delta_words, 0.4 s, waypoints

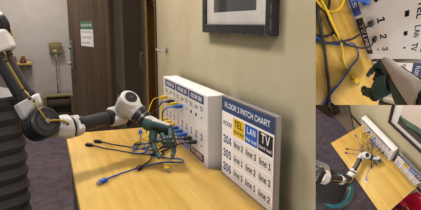R 17 443 1398, 15 79 -60, 97 0 25, 16, tips 15 25 124, 15 69 126, 6 44 74, -10 40 66, -21 39 59. Base. Camera 496, 0 19 98, 100 2 0

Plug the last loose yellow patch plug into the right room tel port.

R down 41 near 3 ccw 1 open 1t500500500i500500500m500500500r500500499l501500499 B500500500
